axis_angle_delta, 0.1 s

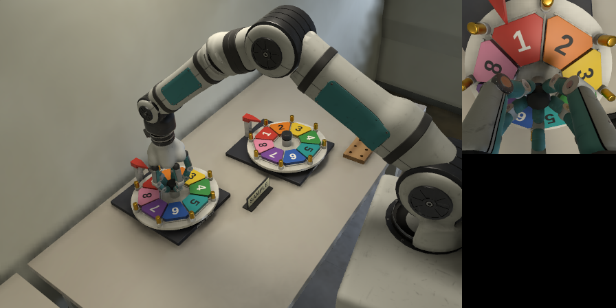R 693 -62 86, 0 0 -100, -99 -14 0, 26, tips 0 -22 146, 20 -7 147, 12 17 146, -13 16 146, -21 -7 147. Base. Camera 84 635 912, 40 -66 -63, -89 -46 -7

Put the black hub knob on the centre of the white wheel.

position: 0.1 0.0 0.0; rotation: -0.08 0.07 0.99 0.5; gripper: 1.3; thumb: 0.0 0.2 -0.1; index: -0.4 0.0 -0.2; middle: -0.2 -0.3 -0.1; ring: 0.2 -0.2 -0.1; little: 0.3 0.0 -0.1
base: 0.0 0.0 0.0
